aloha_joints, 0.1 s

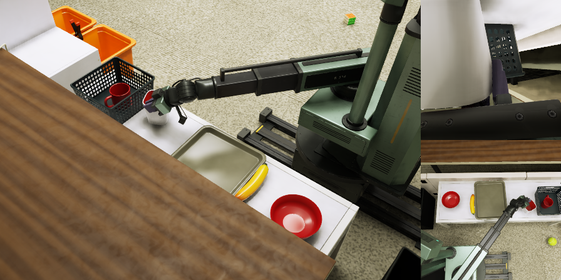R joints -52 129 129 -35 -44 40, 594 575 502, 75 32 -58, -43 90 -6, 8. Torso joints 137. Camera -316 1333 1546, 43 -53 -73, -78 -63 0
[-0.905, 0.129, 0.129, -0.603, -0.774, 0.695, 0.09, 0.137]

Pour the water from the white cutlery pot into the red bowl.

[-0.905, 0.129, 0.129, -0.603, -0.773, 0.695, 0.00, 0.145]
